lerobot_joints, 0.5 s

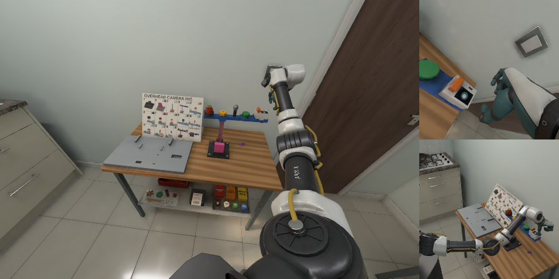R joints 55 66 56 30 -81 0, 392 -801 314, -8 -15 -98, 75 -66 4, 33, tips 16 13 113, 16 78 109, 6 44 74, -10 40 66, -21 39 60. Torso joints 295. Base. Head -41 36. Camera 93 -64 645, 56 -53 -63, -66 -75 5
{"j1.pos": 55.2, "j2.pos": 66.4, "j3.pos": 56.4, "j4.pos": 30.5, "j5.pos": -81.5, "j6.pos": 0.1, "grip.pos": 34, "thumb_x.pos": 15.9, "thumb_y.pos": 12.9, "thumb_z.pos": 112.6, "index_x.pos": 16.3, "index_y.pos": 77.6, "index_z.pos": 108.9, "middle_x.pos": 6.3, "middle_y.pos": 43.9, "middle_z.pos": 73.9, "ring_x.pos": -9.6, "ring_y.pos": 40.4, "ring_z.pos": 65.7, "little_x.pos": -21.1, "little_y.pos": 38.8, "little_z.pos": 59.5, "t1.pos": 295.5, "forward.pos": 0.0, "left.pos": 0.0, "turn_left.pos": 0.0, "pan.pos": -41.1, "tilt.pos": 36.0}

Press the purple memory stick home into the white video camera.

{"j1.pos": 31.6, "j2.pos": 71.3, "j3.pos": 54.8, "j4.pos": 35.8, "j5.pos": -68.7, "j6.pos": -3.6, "grip.pos": 20, "thumb_x.pos": 16.5, "thumb_y.pos": 22.8, "thumb_z.pos": 106.9, "index_x.pos": 16.4, "index_y.pos": 70.1, "index_z.pos": 107.9, "middle_x.pos": 6.3, "middle_y.pos": 44.0, "middle_z.pos": 73.9, "ring_x.pos": -9.7, "ring_y.pos": 40.6, "ring_z.pos": 64.9, "little_x.pos": -20.8, "little_y.pos": 38.8, "little_z.pos": 59.6, "t1.pos": 295.5, "forward.pos": 0.0, "left.pos": 0.0, "turn_left.pos": 0.0, "pan.pos": -41.0, "tilt.pos": 36.1}
